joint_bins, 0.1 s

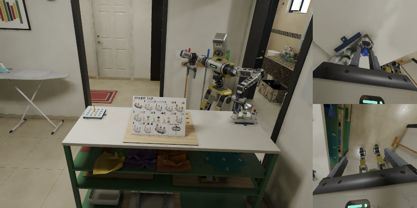R joints 108 13 -86 90 107 -98 79, 404 7 263, 0 0 -100, 0 -100 0, 110. L joints 31 104 -45 88 102 -77 6, 303 591 123, -1 0 -100, 30 -95 0, 25. Torso joints 443. Base. Camera 1638 1694 927, -40 -80 -44, -90 43 3

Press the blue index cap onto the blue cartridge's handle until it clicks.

128 128 128 128 128 128 128 255 129 130 133 129 129 122 129 115 128 128 128 128
